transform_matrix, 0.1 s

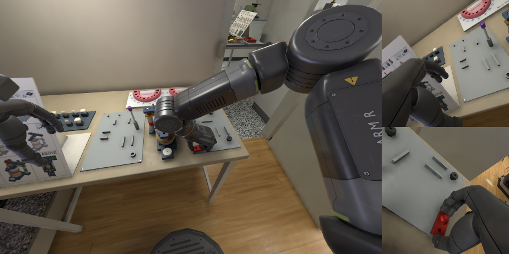R 440 -122 841, 0 0 -100, 5 -100 0, 41, tips 15 18 124, 24 74 125, 6 74 125, -9 41 60, -21 40 54. L 394 248 1013, 1 0 -100, -99 -17 -1, 74, tips 15 -2 124, 24 -91 126, 7 -92 125, -10 -40 66, -21 -39 59. Base. Camera 171 -16 1248, 67 -16 -72, -20 -98 4
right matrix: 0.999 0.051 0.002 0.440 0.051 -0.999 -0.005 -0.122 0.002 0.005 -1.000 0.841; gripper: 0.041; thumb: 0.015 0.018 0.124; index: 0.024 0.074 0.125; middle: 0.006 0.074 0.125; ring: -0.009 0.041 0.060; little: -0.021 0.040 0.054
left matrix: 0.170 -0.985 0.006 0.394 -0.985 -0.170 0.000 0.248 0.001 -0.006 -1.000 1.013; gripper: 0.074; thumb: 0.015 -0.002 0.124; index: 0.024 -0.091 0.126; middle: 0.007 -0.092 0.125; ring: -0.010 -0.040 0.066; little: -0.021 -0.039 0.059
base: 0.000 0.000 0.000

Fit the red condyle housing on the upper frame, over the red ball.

right matrix: 0.999 0.051 0.002 0.440 0.051 -0.999 -0.005 -0.122 0.001 0.005 -1.000 0.849; gripper: 0.026; thumb: 0.016 0.037 0.120; index: 0.023 0.064 0.123; middle: 0.006 0.064 0.122; ring: -0.009 0.042 0.057; little: -0.021 0.041 0.052
left matrix: 0.170 -0.985 0.006 0.394 -0.985 -0.170 0.002 0.248 -0.001 -0.006 -1.000 1.013; gripper: 0.075
